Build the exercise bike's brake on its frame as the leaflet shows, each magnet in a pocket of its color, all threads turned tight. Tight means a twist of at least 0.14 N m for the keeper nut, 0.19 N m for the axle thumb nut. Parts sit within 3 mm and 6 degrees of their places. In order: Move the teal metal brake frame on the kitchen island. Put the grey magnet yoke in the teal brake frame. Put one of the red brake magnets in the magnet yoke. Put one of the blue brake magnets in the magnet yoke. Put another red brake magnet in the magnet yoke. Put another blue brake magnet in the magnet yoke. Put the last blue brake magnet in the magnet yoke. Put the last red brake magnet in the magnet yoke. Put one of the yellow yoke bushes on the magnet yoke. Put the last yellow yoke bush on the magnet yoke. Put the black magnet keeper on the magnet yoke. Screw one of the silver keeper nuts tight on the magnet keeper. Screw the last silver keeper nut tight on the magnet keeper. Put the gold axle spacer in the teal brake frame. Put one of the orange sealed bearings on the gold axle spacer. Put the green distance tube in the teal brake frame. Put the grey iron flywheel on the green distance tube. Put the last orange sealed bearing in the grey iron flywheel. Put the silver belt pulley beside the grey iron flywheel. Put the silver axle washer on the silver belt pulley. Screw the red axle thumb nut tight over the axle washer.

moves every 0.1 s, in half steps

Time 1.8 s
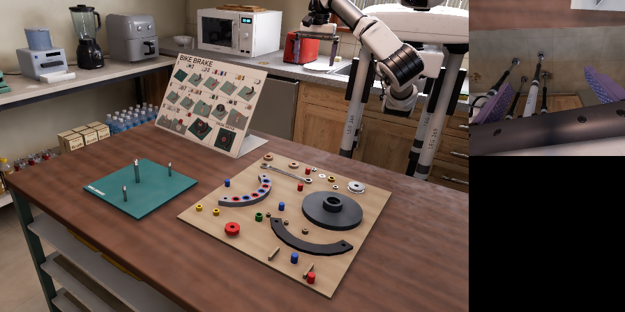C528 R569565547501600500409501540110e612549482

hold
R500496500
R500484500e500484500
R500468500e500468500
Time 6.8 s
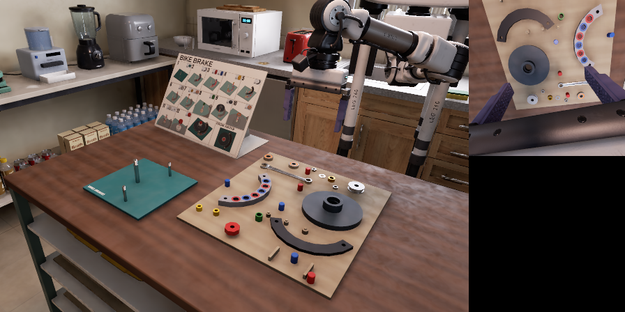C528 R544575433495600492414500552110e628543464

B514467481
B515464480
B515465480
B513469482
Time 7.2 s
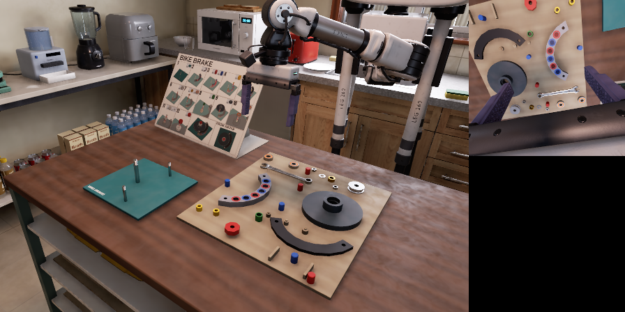C528 R518575441495600492418500557110e604543468

B510475486
B507484491
B503493496
B504494496
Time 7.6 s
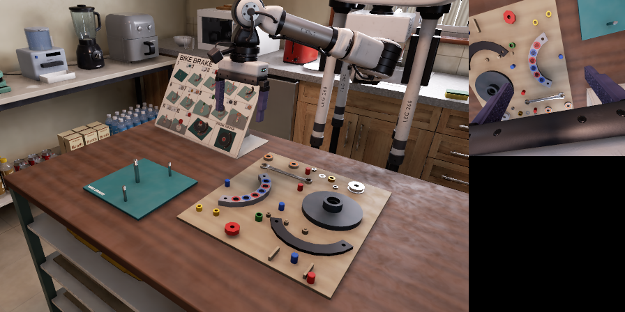C528 R504575446495600492419501559110e592543470

B508487492
B513477485
B517468481
B519464479
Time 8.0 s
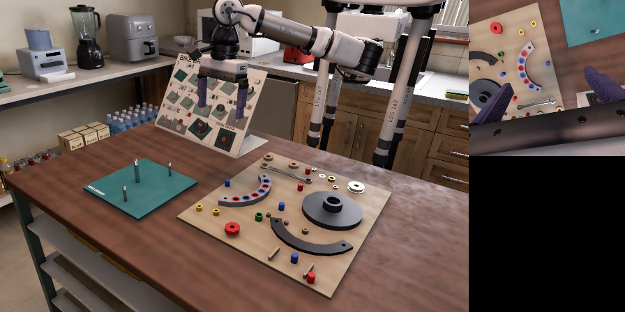C528 R489575452494600493422500562110e578543472

B519464479
B517469481
B514475485
B509484490
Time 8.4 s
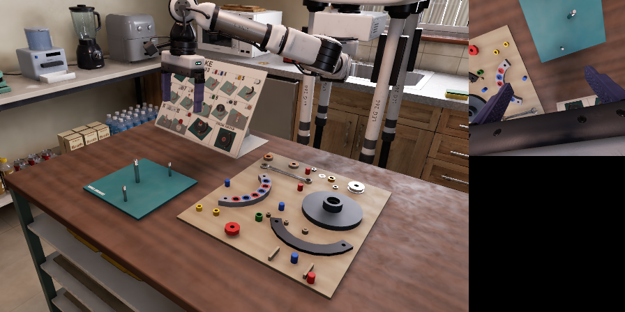C528 R465575461494600493425501566110e555543477

hold
hold
hold
hold
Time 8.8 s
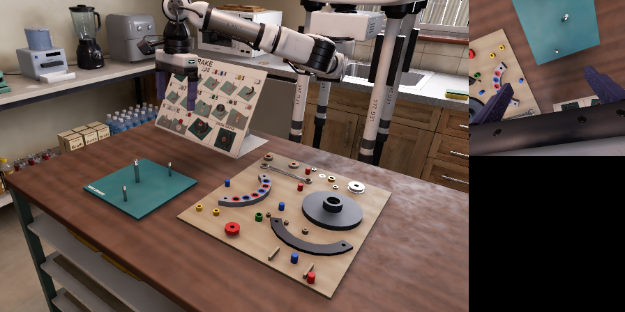C528 R464575462494600493425500567110e552543477

hold
hold
hold
hold
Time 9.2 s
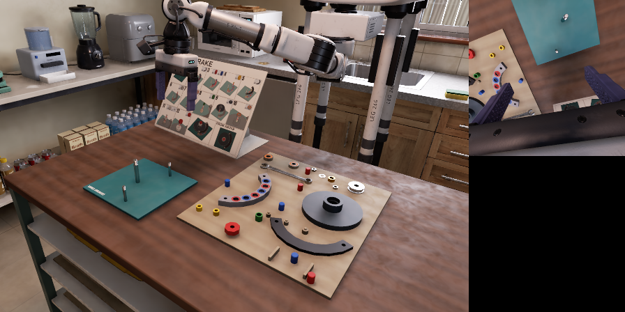C528 R463575462494600493426500567110e552543477

hold
R493510499500500500460
R482524495498498501460
R467546491496496502460
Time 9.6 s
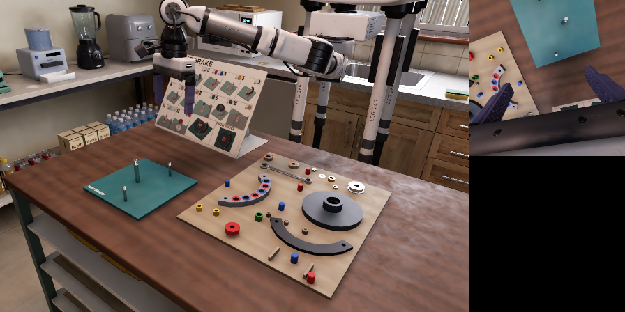C528 R461578462494599492425501566110e551544478

R450562487495494504500
R432576485495492504500
R418582480494492505460
R418582480492492506460
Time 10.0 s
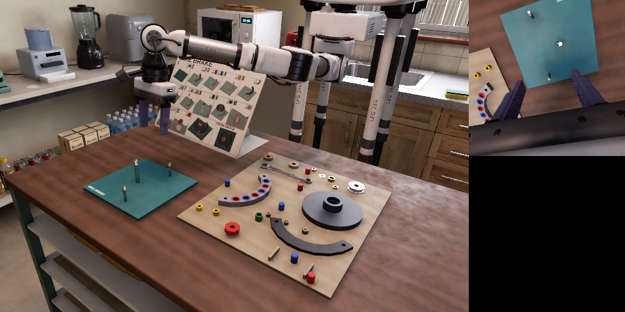C528 R446594458492599488421501562070e540551481

R426574481492492506460
R441556485494494505460
R456542489495494504461
R474528492
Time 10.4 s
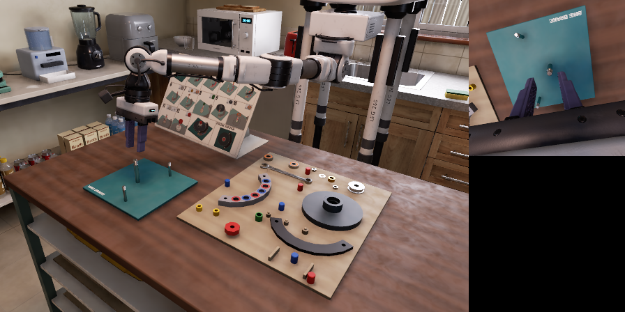C528 R435606456490598484419501558030e528557489

R488518497
hold
hold
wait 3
R500504500
